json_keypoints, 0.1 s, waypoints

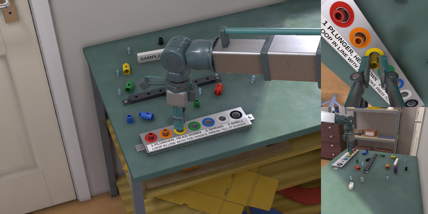R 618 -312 49, 0 0 -100, -34 -94 0, 14. Base. Camera 742 738 1059, -5 -74 -67, -99 11 -5
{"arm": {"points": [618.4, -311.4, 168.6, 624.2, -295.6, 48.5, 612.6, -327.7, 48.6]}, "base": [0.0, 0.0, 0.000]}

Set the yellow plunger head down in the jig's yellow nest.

{"arm": {"points": [617.5, -312.1, 163.2, 623.4, -297.8, 43.2, 612.8, -326.1, 43.2]}, "base": [-0.6, -0.1, 0.000]}
